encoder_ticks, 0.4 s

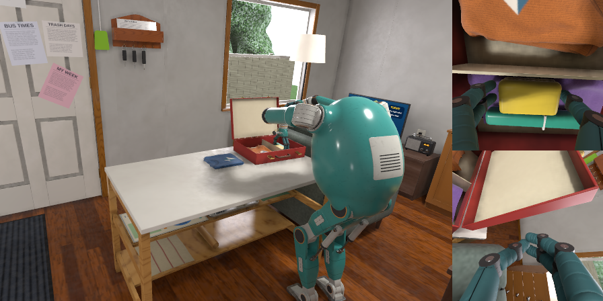R joints 94 43 -45 33 117 -50 -36, 817 -170 244, 58 68 -45, 58 5 82, 0, tips 0 -5 145, 12 5 146, -12 3 146. L joints 99 23 -74 59 -101 82 62, 580 -5 40, 1 1 -100, 100 9 1, 102, tips 0 60 145, 12 -58 146, -12 -59 146. Torso joints 407. Base. Camera -975 1093 684, 86 -38 -34, -39 -92 6
3121,2536,1540,2429,3375,1474,1633,0,0,-5,145,12,5,146,-12,3,146,3173,2311,1208,2721,895,2981,2757,102,0,60,145,12,-58,146,-12,-59,146,407,0,0,2048

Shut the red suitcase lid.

3121,2535,1540,2429,3375,1474,1633,0,0,-3,144,12,4,146,-12,1,145,3190,2324,1216,2740,906,3003,2765,102,0,61,145,12,-59,146,-12,-59,146,407,0,0,2048
